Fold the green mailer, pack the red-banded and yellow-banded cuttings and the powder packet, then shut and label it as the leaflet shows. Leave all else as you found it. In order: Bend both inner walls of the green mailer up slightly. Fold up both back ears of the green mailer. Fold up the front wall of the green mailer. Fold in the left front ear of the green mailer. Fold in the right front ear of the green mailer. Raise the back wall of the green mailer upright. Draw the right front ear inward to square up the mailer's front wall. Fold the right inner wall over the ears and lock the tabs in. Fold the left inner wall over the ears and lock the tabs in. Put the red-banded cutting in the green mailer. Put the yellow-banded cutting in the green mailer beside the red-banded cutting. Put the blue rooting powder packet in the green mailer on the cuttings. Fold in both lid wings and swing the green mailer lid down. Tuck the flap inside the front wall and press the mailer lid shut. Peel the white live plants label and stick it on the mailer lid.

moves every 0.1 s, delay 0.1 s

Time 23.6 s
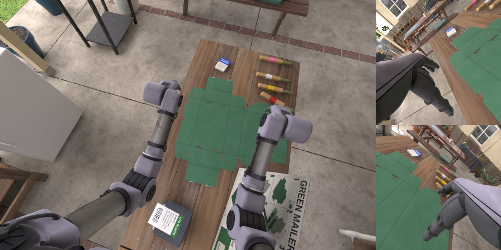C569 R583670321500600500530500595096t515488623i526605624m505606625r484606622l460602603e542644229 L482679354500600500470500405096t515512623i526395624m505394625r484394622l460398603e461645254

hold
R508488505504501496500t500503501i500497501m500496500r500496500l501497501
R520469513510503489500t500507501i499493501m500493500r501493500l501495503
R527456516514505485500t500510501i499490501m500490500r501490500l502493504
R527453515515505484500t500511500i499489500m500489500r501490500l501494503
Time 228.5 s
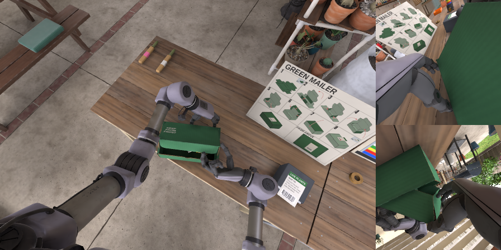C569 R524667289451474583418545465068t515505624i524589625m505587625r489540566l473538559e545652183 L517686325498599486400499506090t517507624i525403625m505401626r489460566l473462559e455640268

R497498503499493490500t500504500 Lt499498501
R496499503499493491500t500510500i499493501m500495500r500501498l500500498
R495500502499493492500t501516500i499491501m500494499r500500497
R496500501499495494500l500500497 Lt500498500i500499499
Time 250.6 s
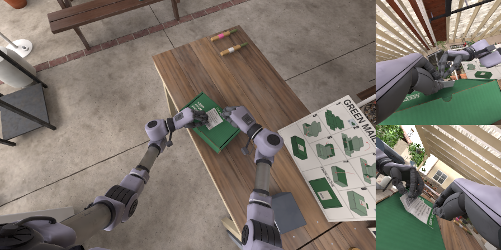C569 R539673330457574551452433557000t515541624i521551625m505549625r489540561l473538555e553648218 L518678324587549505457580458000t515457624i521448625m505441624r488457556l472459551e446651242

hold
L500500499500496500500
L501500498500491500500
Rt500503499 L501500496500489500500
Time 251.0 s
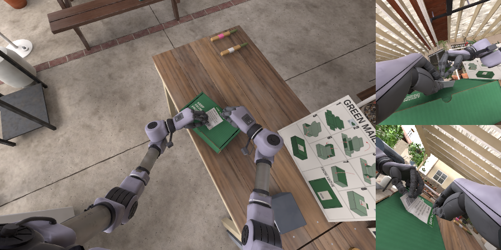C569 R539673330457574551452433557000t515541624i521551625m505549625r488541560l473539554e553648218 L518678324587549508459580456000t515457624i521448625m505441624r488457556l472459551e446651241

L501499497500488500500
L501499499500491500500
L500500499
hold
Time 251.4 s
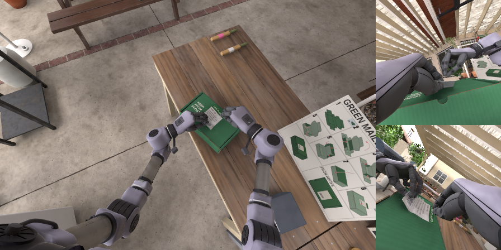C569 R539673330457575551452433557000t515541624i521551625m505549625r488541560l473539554e553648218 L518678323584549521466580450000t515457624i521448625m505441624r488457556l472459551e448652232

hold
R493508509 L501500499
R486515517 L502501498
R488514514
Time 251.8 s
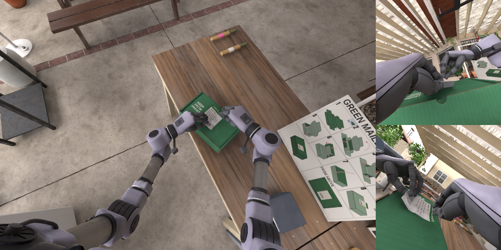C569 R537675333457574551452433557000t515541624i521551625m505549625r488541560l473539554e552648220 L519678323584549521466580450000t515457624i521448625m505441624r488457556l472459551e448652231

R495512506
R498512502
R498511502
R498509501t501506498i499494498m500497498 Lt501497499i500505498m500499500
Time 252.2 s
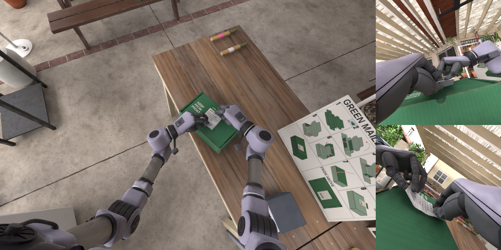C569 R534680336457574552453433557000t515543623i521552626m505550625r488541560l473539554e550646225 L519678322584549521466580450000t515458624i521448625m505442624r488457556l472459551e448652231

Rt501509496i499491496m500494496r500500499l500501499 Lt501496499r500501501l500501501
Ri499490496r500501498l500501498
Rm500494497r500501497 Ll500501502
Ri499491497l500501498 Lt501496499i500504499r500500501l500500501
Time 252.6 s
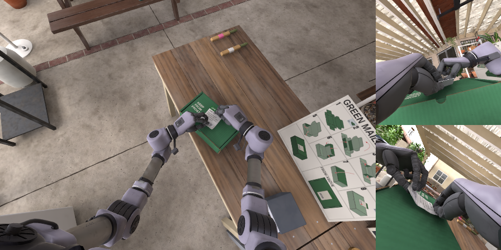C569 R534681336457574552453433557000t515546622i521554626m505550624r488542559l472539553e550646225 L519678322584549521466580450000t515459624i521447625m505441624r488458557l472460551e448652231

Rt501506497r500501498 Lt500499500i500501500r500499500l500500499
Ri499491497 L499499500t500501500i500500499r500500499
Rt500505497l500500499 L499498500i500499500m500499500r500500499
Ri499492497r500500499 Lt500501500m500498500
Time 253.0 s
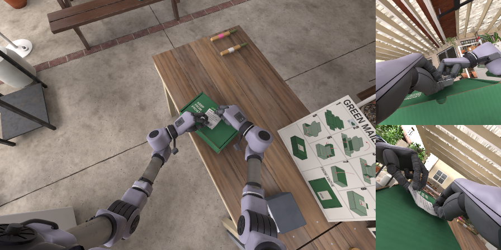C569 R534681336457574552453433557000t515546621i521554626m505550624r488543556l472540551e550646225 L519678323584549521466580451001t515460624i521447625m505441624r488457556l472460551e448652231

Rm500495498 L500499499t500501500i500498500
L500499499t500504500i500497500m500496500
Rt500501500i499493498m500496499r500500501 L500498499t500510500i501491500m500493501r500501503l500501503
Rt500500501m500497499r500499502l500499502 Lt500515499i501488500m500490501r500501505l500501504
